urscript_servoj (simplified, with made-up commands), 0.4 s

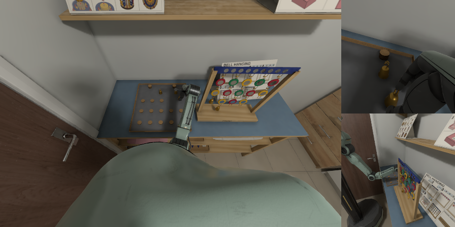R joints 36 24 91 15 -78 5, 657 -304 836, 16 24 -96, 83 -55 0, 21, tips 19 28 148, 20 84 150, 8 52 89, -13 48 80. Torso joints 583. Base. Camera 96 -23 1549, 51 -18 -84, -33 -94 0
servoj([0.6252, 0.4207, 1.5833, 0.2681, -1.3536, 0.0890])
rq_move(208)
set_thumb([0.019, 0.028, 0.148])
set_index([0.020, 0.084, 0.150])
set_middle([0.008, 0.052, 0.089])
set_ring([-0.013, 0.048, 0.080])
set_torso([0.583])
set_base([0.000, 0.000, 0.0000])

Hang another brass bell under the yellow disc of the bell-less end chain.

servoj([0.6210, 0.4080, 1.5689, 0.2676, -1.3206, 0.0871])
rq_move(225)
set_thumb([0.019, 0.034, 0.148])
set_index([0.020, 0.078, 0.150])
set_middle([0.007, 0.052, 0.089])
set_ring([-0.013, 0.048, 0.079])
set_base([0.000, 0.000, -0.0001])
